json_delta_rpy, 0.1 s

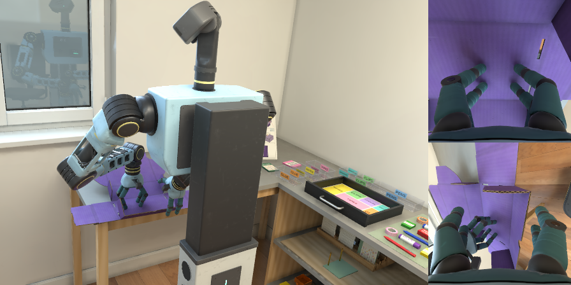R 279 -17 866, 68 -4 -73, -73 5 -68, 112, tips 19 -66 131, 19 66 131, -19 66 131, -19 -66 131. L 399 85 798, 0 0 -100, 6 100 0, 44, tips 19 31 132, 19 -30 131, -19 -30 132, -19 27 131. Base. Camera -884 557 1542, 79 -52 -32, -52 -85 9

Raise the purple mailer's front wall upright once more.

{"right": {"position": {"x": 11.2, "y": 0.6, "z": -1.1}, "rotation": {"roll": 0.3, "pitch": 0.7, "yaw": 0.0}}, "left": {"grip": 0.36}}
